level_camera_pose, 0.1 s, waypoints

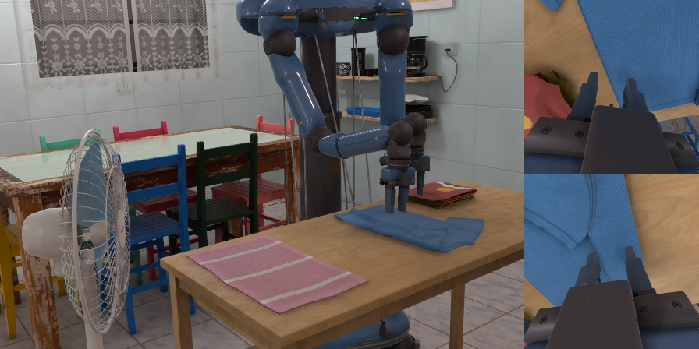R 380 490 1631, -5 100 -4, -89 -7 -45, 37. L 476 487 1806, 0 100 0, -99 0 -11, 37. Base. Camera 1348, -1 22 98, 100 4 0
R595622658495600496411493455037 L619622701500600500401500489037 B500500500

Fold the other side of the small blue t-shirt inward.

R587624665493600496411492454037 L626622696500600500402500478037
